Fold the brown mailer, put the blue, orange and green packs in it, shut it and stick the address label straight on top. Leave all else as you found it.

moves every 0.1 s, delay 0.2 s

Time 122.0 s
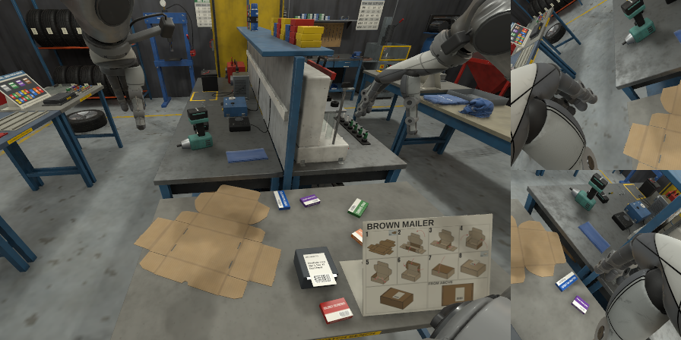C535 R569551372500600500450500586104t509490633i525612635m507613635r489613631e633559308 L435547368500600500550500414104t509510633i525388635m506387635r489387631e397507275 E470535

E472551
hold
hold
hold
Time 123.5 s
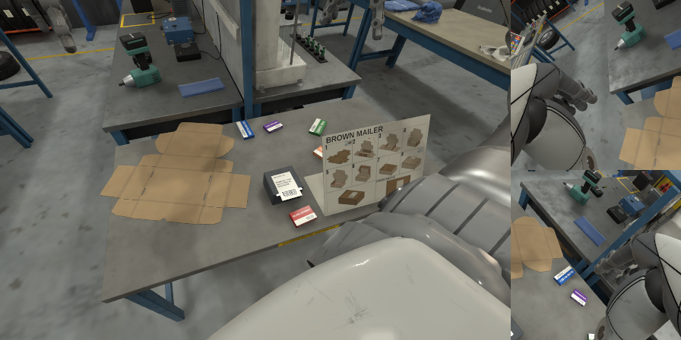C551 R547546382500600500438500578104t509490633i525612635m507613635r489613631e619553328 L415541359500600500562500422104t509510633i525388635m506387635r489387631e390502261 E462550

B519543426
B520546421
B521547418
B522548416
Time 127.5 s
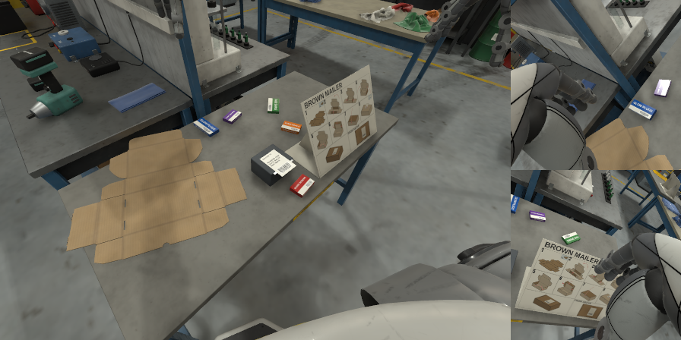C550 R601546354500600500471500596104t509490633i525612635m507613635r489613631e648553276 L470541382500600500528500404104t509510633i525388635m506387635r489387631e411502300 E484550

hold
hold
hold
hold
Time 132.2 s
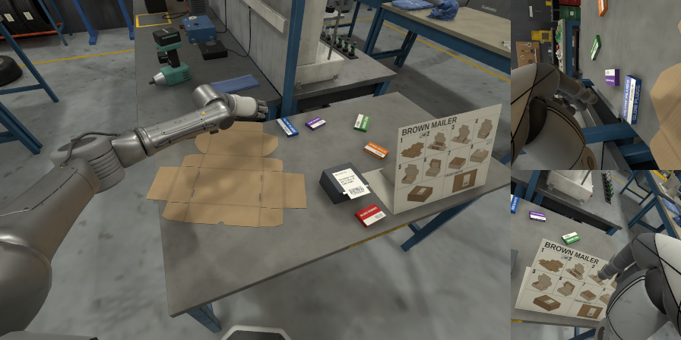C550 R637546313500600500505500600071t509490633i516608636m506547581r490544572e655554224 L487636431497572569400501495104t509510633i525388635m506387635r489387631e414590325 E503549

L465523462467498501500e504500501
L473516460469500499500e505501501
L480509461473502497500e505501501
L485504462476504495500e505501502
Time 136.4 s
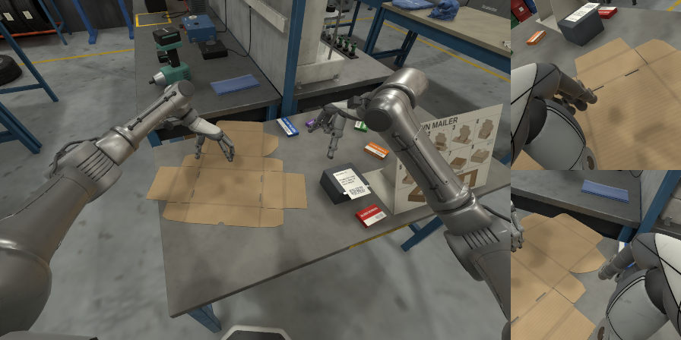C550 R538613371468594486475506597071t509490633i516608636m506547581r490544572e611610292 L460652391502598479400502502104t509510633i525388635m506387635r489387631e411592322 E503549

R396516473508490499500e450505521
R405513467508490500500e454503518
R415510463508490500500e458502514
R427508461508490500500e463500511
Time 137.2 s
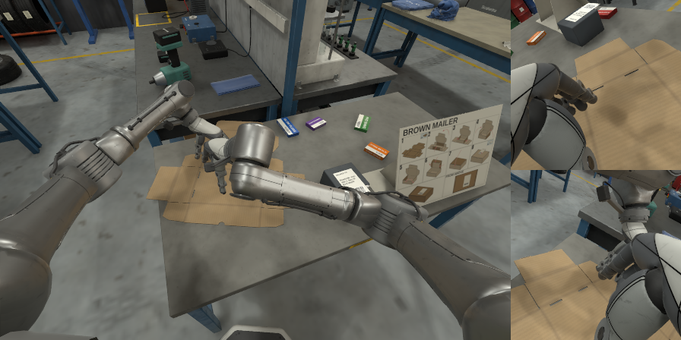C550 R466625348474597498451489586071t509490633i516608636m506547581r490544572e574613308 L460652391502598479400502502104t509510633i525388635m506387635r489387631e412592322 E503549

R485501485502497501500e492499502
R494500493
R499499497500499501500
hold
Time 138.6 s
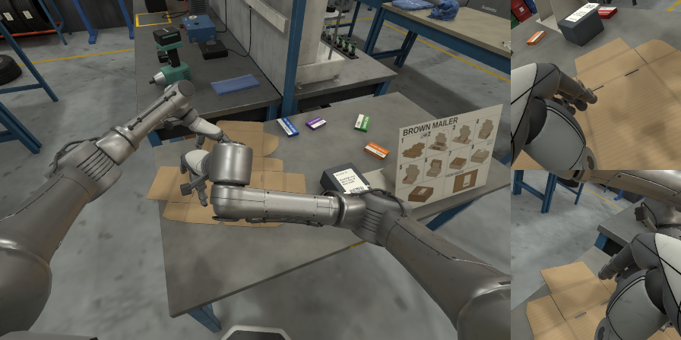C550 R456626340473596500445485582071t509490633i516608636m506547581r490544572e567613309 L460652391502598479400502502104t509510633i525388635m506387635r489387631e412592322 E503549

R501527499t502510501i500494500 L502545498
R501526500t502511500i500490500 L502541499500500501500
R501526499t502510500i500490499 L501531498
R501526498t502509497i500490496 L501521498
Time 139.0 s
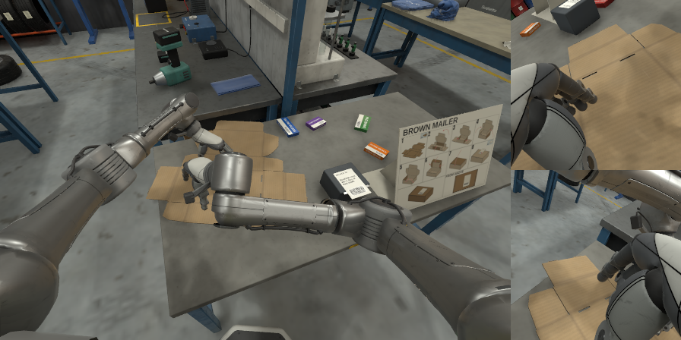C550 R456634340473596500445485582060t510499634i516603636m506547581r490544572e567616306 L461666391502598479400503502104t509510633i525388635m506387635r489387631e418595323 E503549

R501525498t502509494i500490493e503509491 L500515498
R501526499t503510490i500490490e503508492 L500513496e551479515
R501526501t503510490i500495494e502509491 L501513494
R501528503t501504495i500496495e501510490 L501513493m497500501
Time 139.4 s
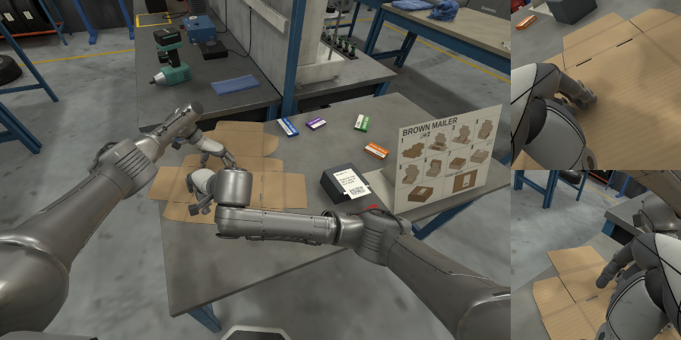C550 R456646341473596500445484582037t513513629i516587629m506547581r490544572e569622303 L461673394503598480400503501104t509510633i525388635m509387634r489387631e435591330 E503549

R500528503t501502497i500497497e501510490 Lm497499502
R499527501e500510490 Lt500497501m496498502
R500527500t500501499e500510490 Lm495498503
R500526501t499501503i500498500m500500499e499509490
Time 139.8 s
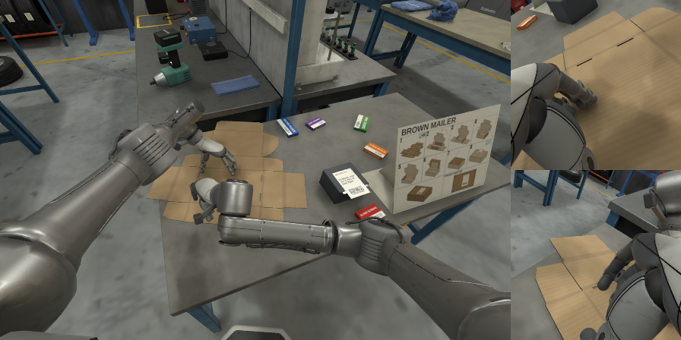C550 R456656342473596500445485582030t514518623i516582624m506547581r490544572e568624300 L461673394503598480400504501104t508512632i525388635m509389634r489387631e441587332 E503549

R501526502t500506502i501493499m500500497r500500497e499508490 Lt500497501m494498503
R501525501t500501500i500499500m500499500r499500500e498508490
R501516501i499502500m500500501e499505493 Lt500496501m494497503
R500506500i499505501r500500502e499502497 Lm493497502
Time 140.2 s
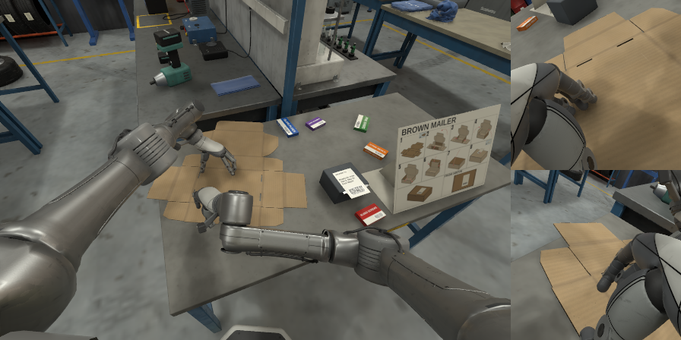C550 R456667342473596500445485582025t515521624i517578623m507547579r490544570e568628296 L461673394504598480400504501104t509511633i525388635m509388635r489387631e441587332 E503549

R500500501 Lm493497502
hold
Lt501495502
Lm493496502
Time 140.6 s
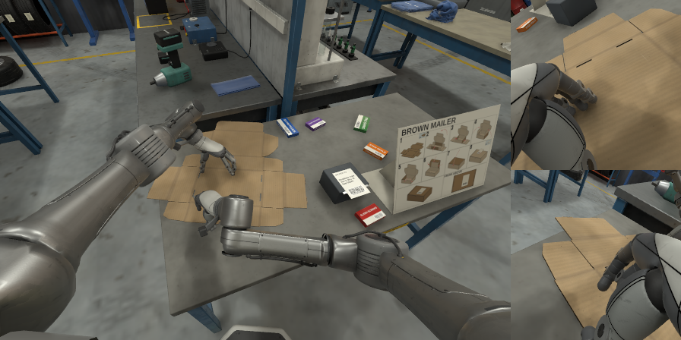C550 R456670342473596500445484582029t515520623i516582624m506547580r489544572e568629294 L461673394504598481400504502104t509512632i525388635m508388635r489387631e440588332 E503549

R500500502
R500501503 Lt501495502
Lm492496502
Lm492496501
Lt501495502
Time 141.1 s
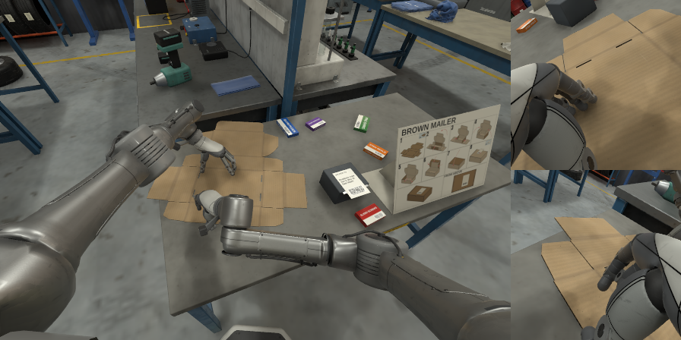C550 R456670342473596500445484582029t515520623i516582624m506547580r489544572e568629294 L461673394504598481400505502104t509511633i525388635m507388636r489387631e440588332 E503549

hold
R501502501
R501507501
R501513501 Lm492496501
R500514501
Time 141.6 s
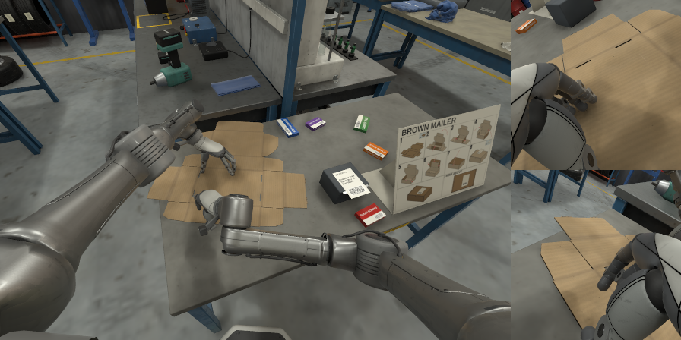C550 R456670342473596500445484582029t515520623i516582624m506547580r489544572e568629294 L461673394504598481400505503104t509510633i525388635m507388636r489387631e440588331 E503549

R500510501
R501505505
R501502508 Lt501494502m493495501
R501500511
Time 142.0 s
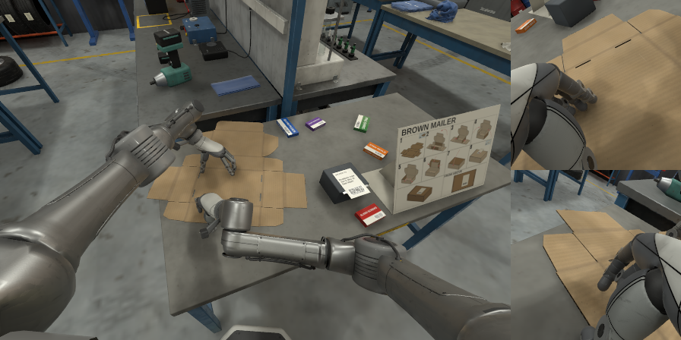C550 R456675342473596500445484582029t515520623i516582624m506547580r489544572e567631292 L461673394504598481400505503104t509511633i525388635m506388636r489387631e440588332 E503549

R502501511
R503501512 Lm493495500
R504501512t501505500
hold
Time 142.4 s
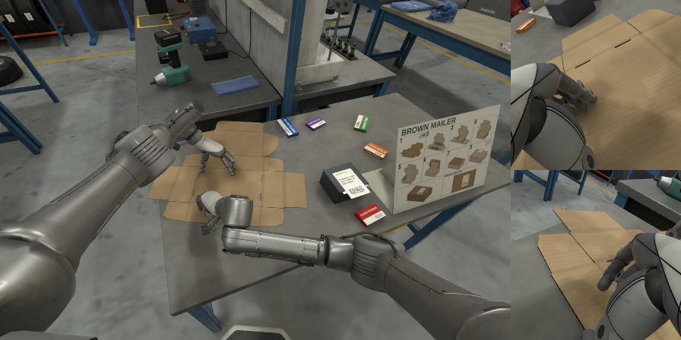C549 R456675345473596500445485582032t514516623i516582624m506547580r489544572e566630294 L461673394504598481400505503104t509510633i525388635m506387635r489387631e440588332 E503549

R503502507501500500500t502511499
Rt502514499
Rt503515498 Lm497497501
R503501506t503517498
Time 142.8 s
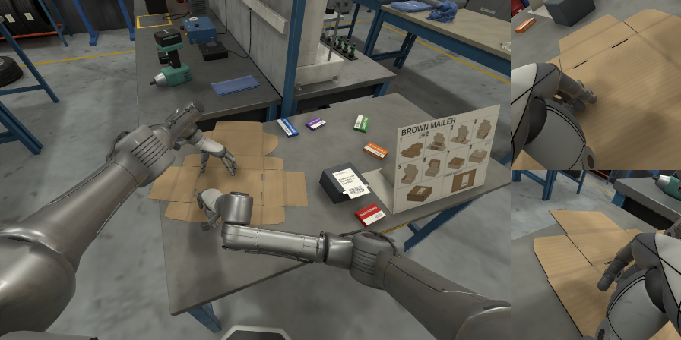C549 R456675347473596500446485583038t513511623i516582624m506547580r489544572e566629295 L461673394504598481400504503104t509510633i525388635m504386635r489387631e440588332 E503549

R503497506t503518498e504496506 Lt501496501m498497502
R502492506t503520498e504494508
R502487507t504521497 Lm499497502
R502484507t504520496
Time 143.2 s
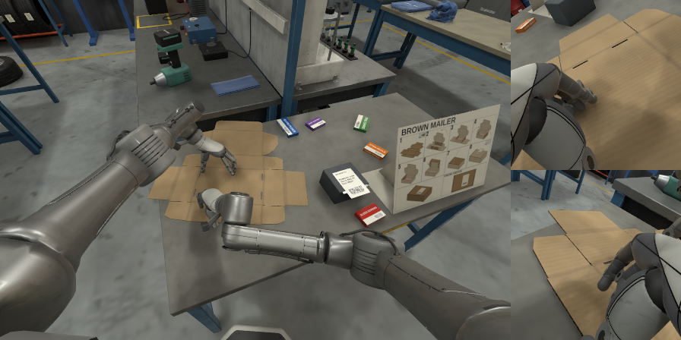C550 R456674347473596500446485583034t514514623i516582624m506547580r489544572e566629295 L461673394504598481400504503104t509510633i525388635m503385635r489387631e441587332 E503549

R502481510 Lm500499502
R502481511t504520495 Lm500500502
R501488510t503517496 Lm501501502
Rt499493502 Lm501501502
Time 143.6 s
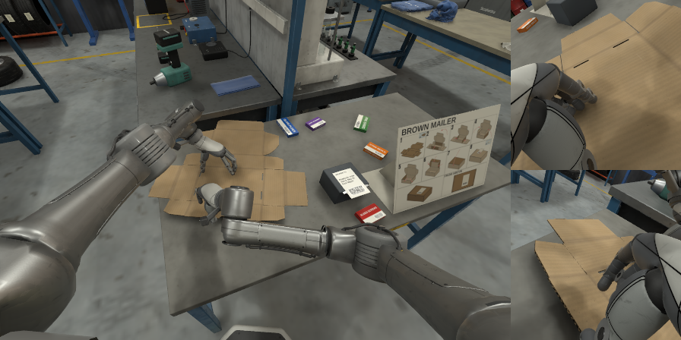C550 R456668349473596501446484583022t516526621i516582624m506547580r489544572e567627297 L461673394504598481400505502104t509509633i525388635m503384635r489387631e441587332 E503549

Rt498487503 Lt500497501m501502502
Rt498487503 Lm501503502
hold
Lt500498501m501504502
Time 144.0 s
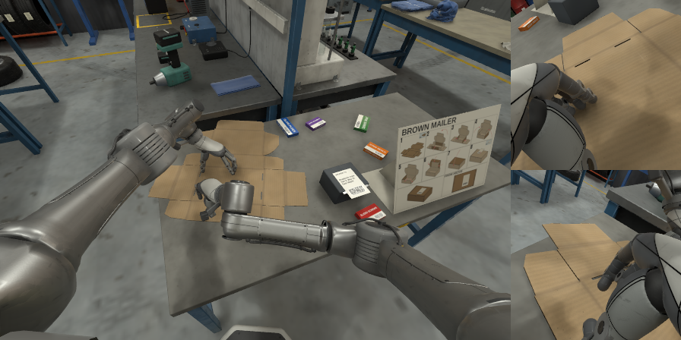C550 R456666350473596501445484582024t515524622i516582624m506547580r489544572e567625299 L461673394504598481400504501104t509509633i525388635m505384635r489387631e441587332 E503549

hold
R500501500
Lm501504503
Lm501505503
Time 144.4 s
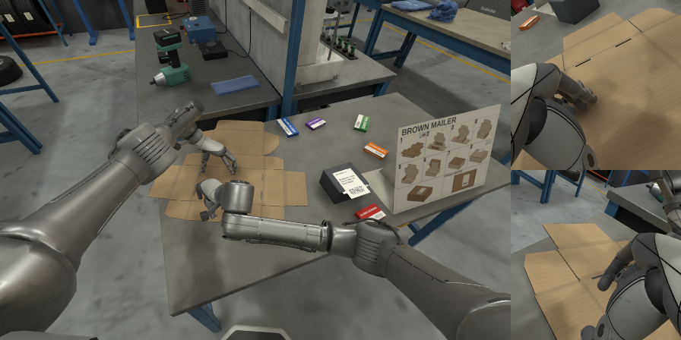C550 R456666350473596501445484582028t515520622i516582624m506547580r489544572e567625299 L461673395504598481400504501104t509510633i525388635m506385635r489387631e441587332 E503549

R500500500
Lm501506503
R501500493 Lt500498501
R502500483 Lm501507503
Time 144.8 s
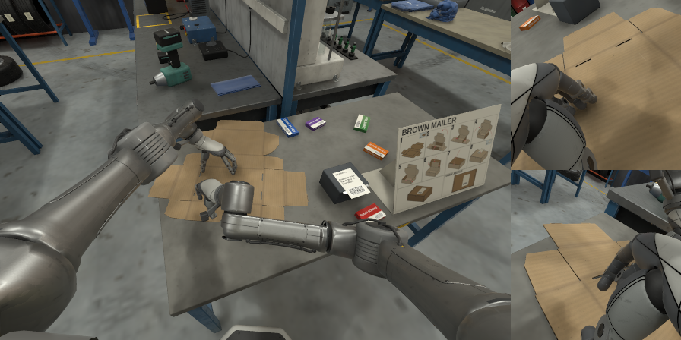C550 R456666349473596501445484582028t515520622i516582624m506547580r489544572e567625299 L461673395504598481400504500104t509510633i525388635m506385635r489387631e441587332 E503549

R502509482
R501521490e501508490 Lm501507503
R500526497 Lm501507503
R500522500 Lm501508503
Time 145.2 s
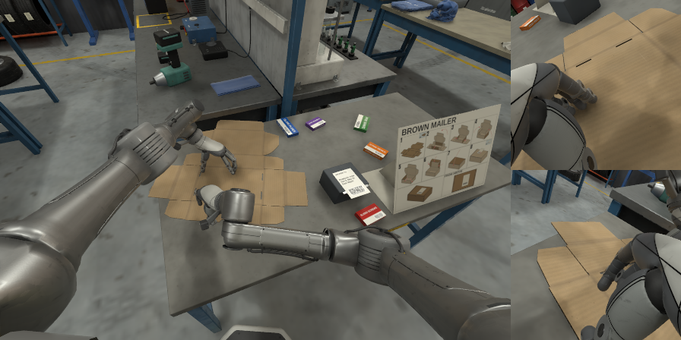C550 R457668344473596501445484582028t515520622i516582624m506547580r489544572e568628296 L461673395504598481400504500104t509510633i525388635m506386635r489387631e441587332 E503549

R501513502
R501505507
R501501510
R501500510 Lm501509503
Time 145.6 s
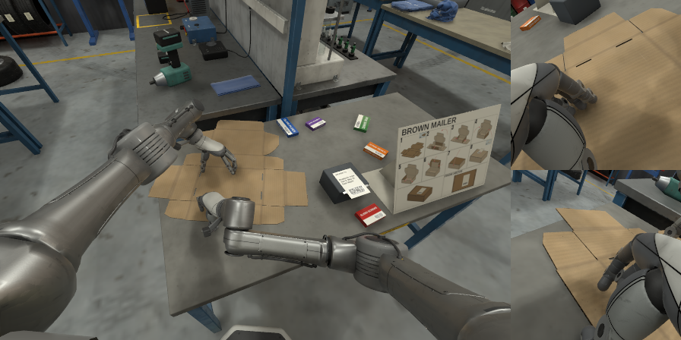C550 R457676344473596500445484582028t515520622i516582624m506547580r489544572e567630293 L461673395504598481400505500104t509510633i525388635m506386635r489387631e441587332 E503549

R501501510
R502501512
R504502511t501505500 Lt500497501m502510503
R505502510t501508500 Lt501496501
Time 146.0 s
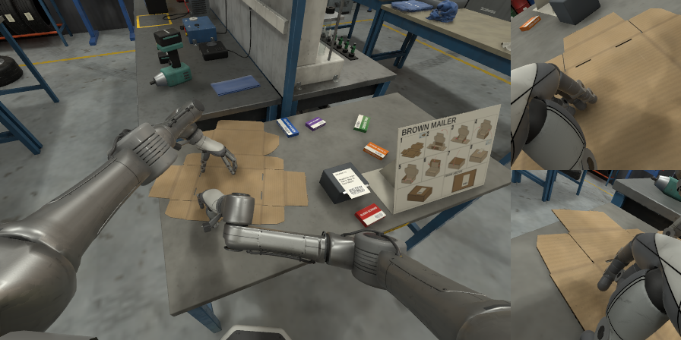C550 R456675347472596500446484582034t514515622i516582624m506547580r489544572e567629294 L461673395504598481400505500104t509510633i525388635m506386635r489387631e441587332 E503549

Rt502511499
R505503507t502513499 Lm504511502
Rt502515499
R505500507t503516499 Lt501495501
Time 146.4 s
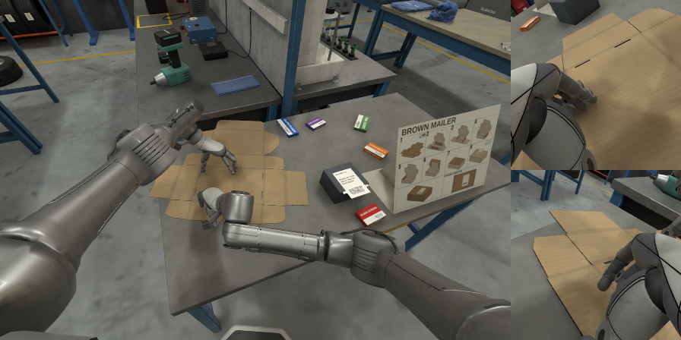C550 R456675348472596500446485583037t513511623i516582624m506547580r489544572e566629295 L461673395505598482400505500104t509510633i525388635m505385635r489387631e441587332 E503549

R505496507t503517498 Lm504512503
R504490508t503518497 Lt501494502
R503486509t503520497 Lt501493502
R504482511t504521496 Lt501492502
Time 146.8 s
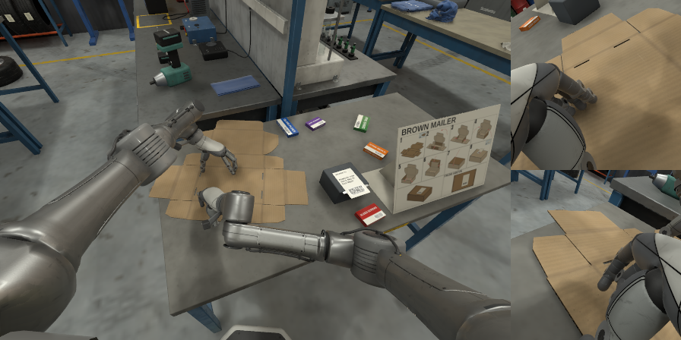C550 R456674348472596500447485583036t513512623i516582624m506547580r489544572e566629295 L461673395504598481400505501104t509511632i525388635m506386635r489387631e441587332 E503549

R504481513t504522496e506485516 Lm502512503
R503484513t504523495e505486515 Lt501492502
Rt504524495 Lt501491502
Rt504523495
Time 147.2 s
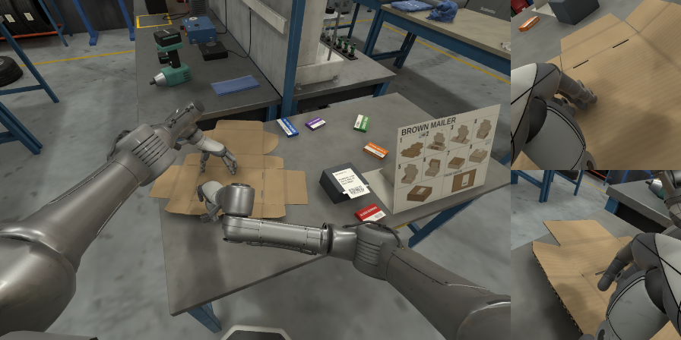C550 R457667349472596500447485583035t513513623i516582624m506547580r489544572e567626298 L461673395504598481400504501104t509510633i525388635m507386635r489387631e441588332 E503549

Lm502513503
Rt504521496 Lt501492502
R502498510 Lt501493502
R502489516t504520497 Lt501494501
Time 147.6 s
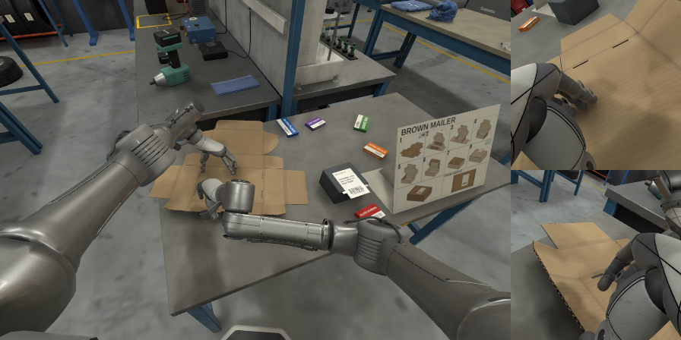C550 R457666350473596500446485583034t514515622i516582624m506547580r489544572e568624300 L461673395504598482400505501104t509511632i525388635m507386635r489387631e440588332 E503549

R502482523t503519497 Lt501495501m502513503
R502482528
R502487530t503515499
R501490528t499495502 Lm501513503
